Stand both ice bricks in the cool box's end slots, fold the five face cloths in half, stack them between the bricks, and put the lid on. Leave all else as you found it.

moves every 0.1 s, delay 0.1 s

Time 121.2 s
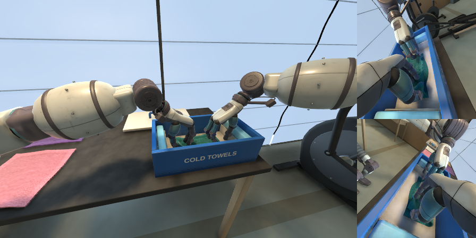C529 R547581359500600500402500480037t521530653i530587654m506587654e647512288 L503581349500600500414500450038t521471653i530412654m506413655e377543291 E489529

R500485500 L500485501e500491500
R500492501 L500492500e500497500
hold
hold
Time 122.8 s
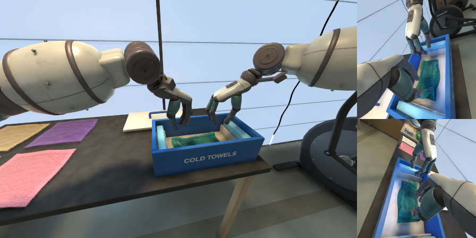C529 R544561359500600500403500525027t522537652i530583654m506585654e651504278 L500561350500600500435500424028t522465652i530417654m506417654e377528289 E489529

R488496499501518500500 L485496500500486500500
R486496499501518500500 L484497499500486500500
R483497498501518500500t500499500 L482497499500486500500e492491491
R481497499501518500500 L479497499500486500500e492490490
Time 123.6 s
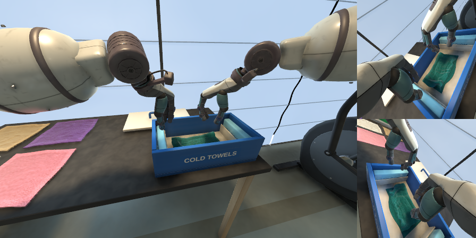C529 R532559358499600500425500567031t521532653i530584655m506584654e644489276 L486559349500600500468500405031t521468653i530416655m506416654e370523282 E489529

R472500497501518500500 L469500498500486501500e486498486
R469496498501518499500 L468497497500486501500e486495485
R469500496500518499500e463472513 L466500495500486500500e485499483
R468499497501517500500m500499501e470486519 L468499498500487500500t500499500i500501500e486498483
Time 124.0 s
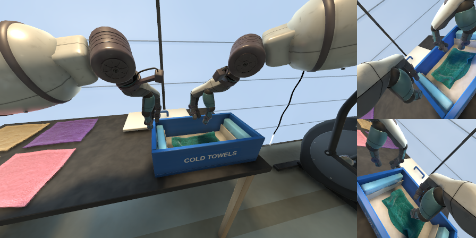C529 R520558357500600500445500583031t521532653i530583655m506584654e630472278 L473558348500600500487500401031t521468653i530416655m506416654e364522276 E489529

R474502498501515501500e479500521 L473502499500490501500
R480500499500511501500e485503518 L482500499500493501500
R489500499500506500500e492503511 L490500498
hold
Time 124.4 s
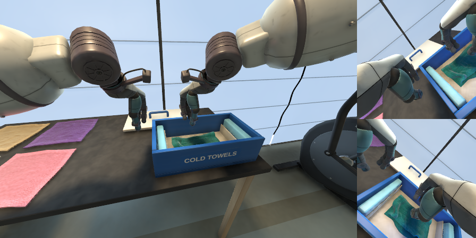C529 R508558356500600500464500593030t521532653i530583655m506583655e620470287 L462558347500600501503501400030t521467653i530417655m506416654e359522269 E489529

L500500500
hold
hold
hold
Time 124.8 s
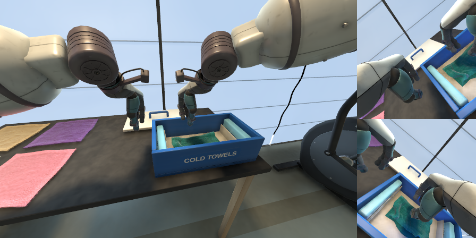C529 R508558356500600500465500594030t521532653i530583655m506583655e619470287 L461558347500600501503501400030t521467653i530417655m506416654e359522269 E489529

hold
B500502500
B500505500
B500508500
B500510500
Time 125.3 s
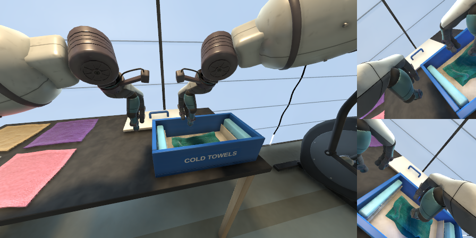C529 R508558356500600500465500594030t521532653i530583655m506583655e619470287 L461558347500600501503501400030t521467653i530417655m506416654e358522269 E489529

B500513500
B500516500
B500518500
B501520501
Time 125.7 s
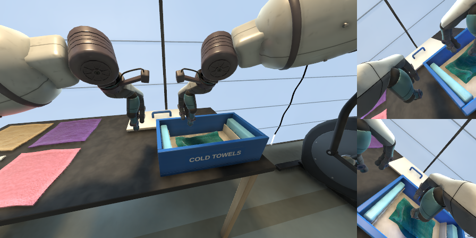C529 R508558356500600500465500594030t521532653i530583655m506583655e619470287 L461558347500600501503501400030t521467653i530417655m506416654e359522269 E489529

B501522501
B501525500
B500527500
B500529500
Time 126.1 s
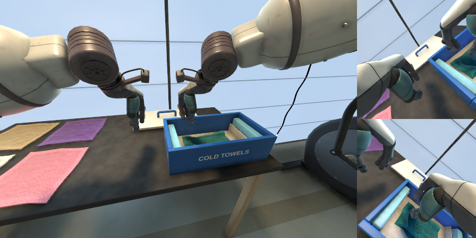C529 R508558356500600500465500594030t521532653i530583655m506583655e619470287 L461558347500600501503501400030t521467653i530417655m506416654e359522269 E489529

B500531501
B500533500
B501534500
B501536500
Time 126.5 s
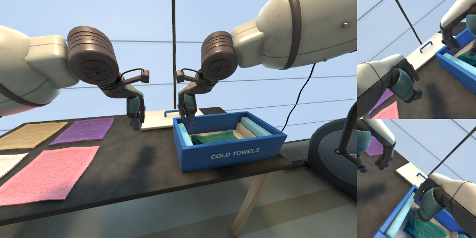C529 R508558356500600500465500594030t521532653i530583655m506583655e619470287 L461558347500600501503501400030t521467653i530417655m506416654e359522269 E489529

B501537501
B500539501
B500540501
B500541500
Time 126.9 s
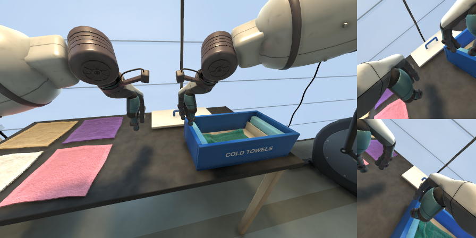C529 R508558356500600500465500594030t521532653i530583655m506583655e617470286 L461558347500600501503501400030t521467653i530417655m506416654e357522269 E489529

B501541500
B501542500
B501542501
B500543501
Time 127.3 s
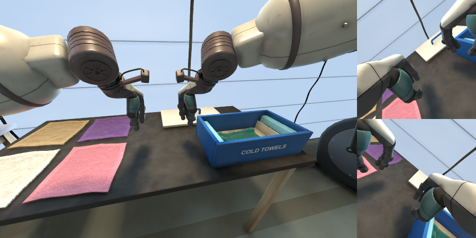C529 R508558356500600500465500594030t521532653i530583655m506583655e617470286 L461558347500600501503501400030t521467653i530417655m506416654e357522269 E489529

B500543501
B501543500
B501543500
B501543500
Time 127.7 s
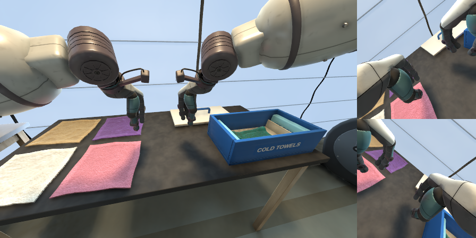C528 R508558356500600500465500594030t521532653i530583655m506583655e617470287 L461558347500600501503501400030t521467653i530417655m506416654e357522269 E489529

B500542501
B500541501
B500540501
B501539500
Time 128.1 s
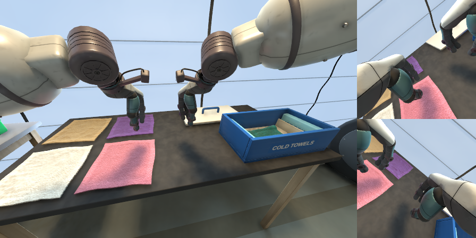C529 R508558356500600500465500594030t521532653i530583655m506583655e617470286 L461558347500600501503501400030t521467653i530417655m506416654e357522269 E489529

B501538500
R500500501 B501537500
B500536501
B500534501
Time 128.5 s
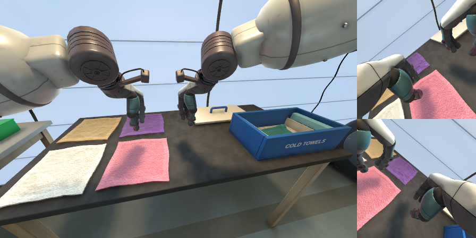C529 R508558356500600500465500594030t521532653i530583655m506583655e619470287 L461558347500600501503501400030t521467653i530417655m506416654e359522269 E489529

B500532500
B501530500
B501528500
B501526501
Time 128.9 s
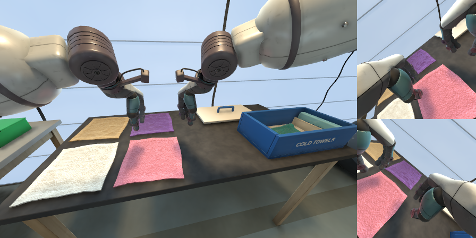C529 R508558356500600500465500594030t521532653i530583655m506583655e619470287 L461558347500600501503501400030t521467653i530417655m506416654e359522269 E489529

B500524500
B500522500
B500519500
B500517501
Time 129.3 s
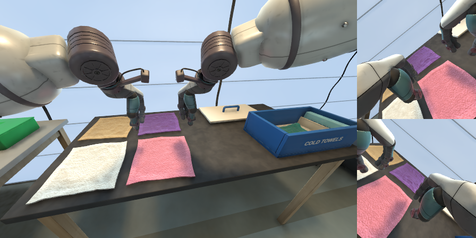C529 R508558356500600500465500594030t521532653i530583655m506583655e619470287 L462558347500600501503501400030t521467653i530417655m506416654e358522269 E489529

B500515500
B500512500
B500509500
B500506500
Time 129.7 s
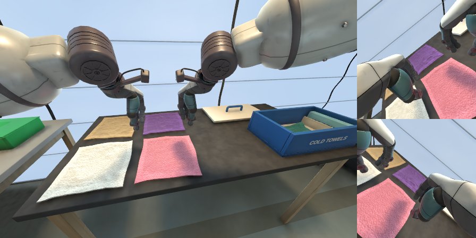C529 R508558356500600500465500594030t521532653i530583655m506583655e619470287 L462558347500600501503501400030t521467653i530417655m506416654e359522269 E489529

B500504500
hold
hold
hold
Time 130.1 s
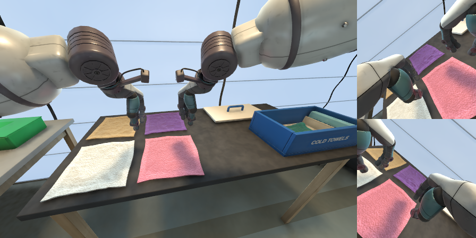C529 R508558356500600500465500594030t521532653i530583655m506583655e619470287 L461558347500600501503501400030t521467653i530417655m506416654e359522269 E489529

R502507500e505510506 L502507501
R503516499500501500500e509520512 L504516502500501500500
R505528499500502500500e508521513 L507527503500502500500
R506534499500503500500e504516512 L509534504500502500500
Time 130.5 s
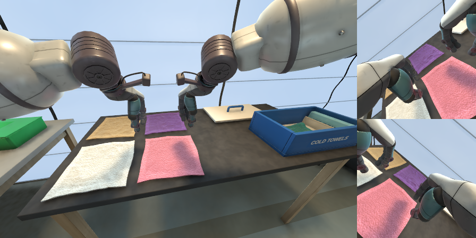C528 R509562356500600500466500594030t521532653i530583655m506583655e622476291 L462562348500600501502501400030t521467653i530417655m506416654e359525271 E489529

R506537499 L508538503500502500500
R505537499500502500500 L507537502500503500500
R504538499500503500500 L505538501
R503537499500503500500 L504538501500502500500e499518502
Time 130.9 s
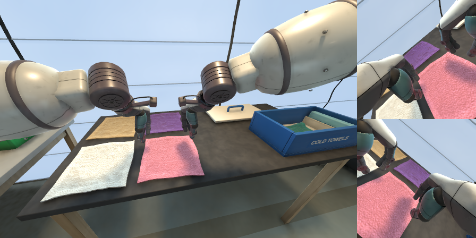C529 R511576356500600500468500595030t521532653i530583655m506583655e622480294 L465575349500600500499500400030t521467653i530417655m506416654e360531273 E489529

R502539499500502500500 L502539500500502500500e498516500
R501537500 L500537500
R500530500500501500500 L500531500
R500522500 L500522500
